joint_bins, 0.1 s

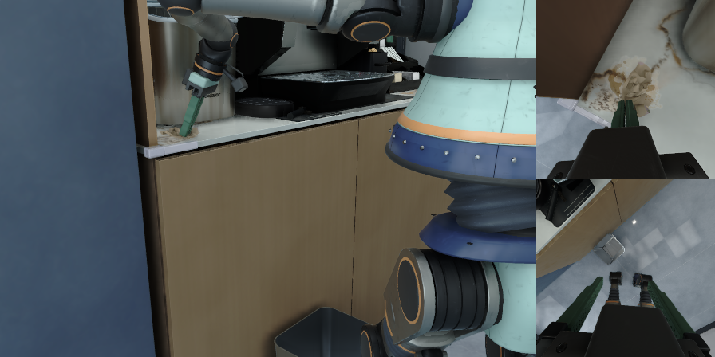R joints 116 -3 -90 70 -65 97 -105, 405 69 1063, 0 0 -100, 0 -100 0, 80. L joints 60 104 -74 113 65 -74 92, 309 584 868, 12 40 -91, 96 -27 1, 2. Torso joints 291. Camera -793 387 1079, 96 1 -28, 1 -100 -1

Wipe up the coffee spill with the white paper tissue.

128 128 128 128 128 128 128 255 128 129 127 127 129 130 126 17 128
